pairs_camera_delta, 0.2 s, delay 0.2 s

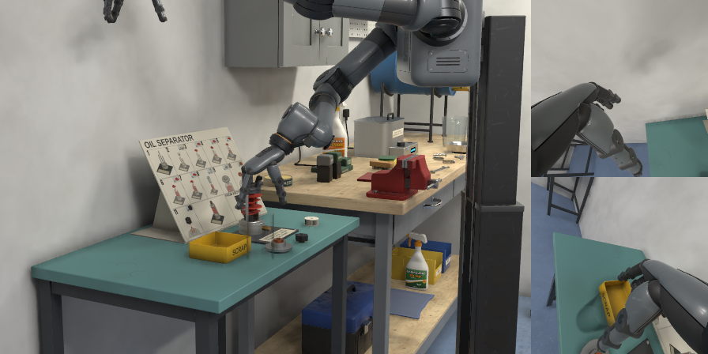R -14 59 1729, 0 98 17, -95 5 -31, 70, tips 16 -12 122, 29 104 124, 6 44 75, -13 40 66. L -298 -372 1652, 0 99 16, 100 0 -2, 96, tips 17 13 122, 29 -106 123, 6 -107 125, -18 -107 121. Base. Camera 502, 0 -98 -17

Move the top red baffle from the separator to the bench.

R: position x=+16 y=-12 z=+27 rotation rx=-2.6 ry=+2.0 rz=-0.4 grip=-17 thumb thumb_x=+0 thumb_y=+15 thumb_z=+2 index index_x=-1 index_y=-10 index_z=+1 middle middle_x=+0 middle_y=+0 middle_z=-1 ring ring_x=+0 ring_y=+0 ring_z=+0 | L: position x=+0 y=+0 z=+0 rotation rx=+0.0 ry=+0.1 rz=+0.0 | base forward=+0 left=+0 turn_left=+0.0
